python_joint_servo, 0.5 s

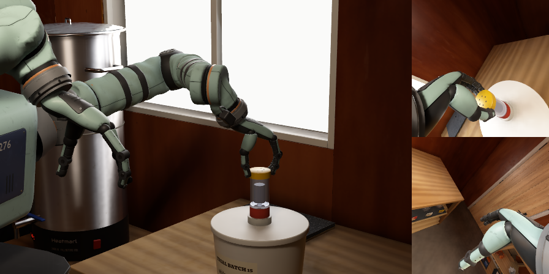R joints 113 72 -61 127 -129 116 -137, 415 -138 386, 0 0 -100, 100 0 0, 81, tips 13 -10 103, 18 89 104, 3 90 105. L joints 88 87 -66 121 106 -116 139, 493 330 267, 4 -3 -100, -70 -72 -1, 39, tips 13 -11 104, 17 -62 106, 3 -63 105. Torso joints 220. Base. Camera 889 -842 638, -39 89 -24, 92 40 -2
right.servo_j([1.978, 1.265, -1.059, 2.222, -2.253, 2.020, -2.398])
right.gripper.move(0.081)
right.move_thumb(0.013, -0.010, 0.103)
right.move_index(0.018, 0.089, 0.104)
right.move_middle(0.003, 0.090, 0.105)
left.servo_j([1.537, 1.517, -1.152, 2.118, 1.842, -2.020, 2.426])
left.gripper.move(0.039)
left.move_thumb(0.013, -0.011, 0.104)
left.move_index(0.017, -0.062, 0.106)
left.move_middle(0.003, -0.063, 0.105)
torso.move(0.220)
base.move(0.000, 0.000, 0.000)

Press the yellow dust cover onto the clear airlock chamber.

left.servo_j([1.527, 1.513, -1.154, 2.118, 1.827, -2.012, 2.427])
left.gripper.move(0.023)
left.move_thumb(0.015, -0.043, 0.096)
left.move_index(0.017, -0.041, 0.099)
left.move_middle(0.004, -0.052, 0.103)
